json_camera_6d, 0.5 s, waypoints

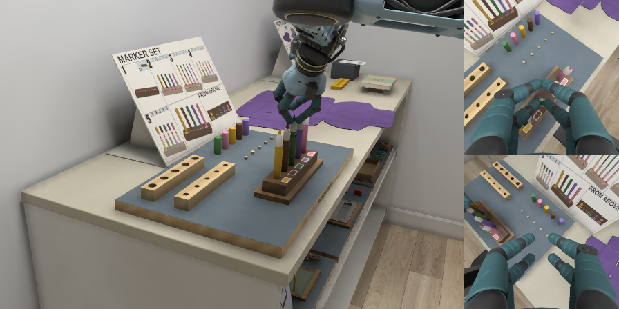R 181 -248 1192, -53 83 14, -32 -36 88, 20, tips 19 -18 131, 19 18 131, -19 18 131, -19 -18 131. L 130 -92 989, -15 58 80, 97 -7 23, 0, tips 19 6 130, 19 -7 130, -19 -9 132, -19 11 132. Base. Camera 456, 3 -93 -37
{"right": {"position": [0.181, -0.248, 1.192], "rotation": [-0.783, -0.423, -0.457, -0.319, -0.357, 0.878], "gripper": 0.020, "thumb": [0.019, -0.018, 0.131], "index": [0.019, 0.018, 0.131], "middle": [-0.019, 0.018, 0.131], "ring": [-0.019, -0.018, 0.131]}, "left": {"position": [0.130, -0.092, 0.989], "rotation": [-0.185, -0.810, 0.557, 0.972, -0.067, 0.226], "gripper": 0.000, "thumb": [0.019, 0.006, 0.130], "index": [0.019, -0.007, 0.130], "middle": [-0.019, -0.009, 0.132], "ring": [-0.019, 0.011, 0.132]}, "base": [0.000, 0.000, 0.000]}

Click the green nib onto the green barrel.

{"right": {"position": [0.181, -0.248, 1.192], "rotation": [-0.783, -0.423, -0.457, -0.319, -0.357, 0.878], "gripper": 0.019, "thumb": [0.019, -0.018, 0.131], "index": [0.019, 0.018, 0.131], "middle": [-0.019, 0.018, 0.131], "ring": [-0.019, -0.018, 0.131]}, "left": {"position": [0.130, -0.078, 0.995], "rotation": [-0.185, -0.810, 0.556, 0.972, -0.067, 0.226], "gripper": 0.000, "thumb": [0.019, 0.004, 0.130], "index": [0.019, -0.004, 0.129], "middle": [-0.019, -0.002, 0.129], "ring": [-0.019, 0.003, 0.129]}, "base": [0.000, 0.000, 0.000]}
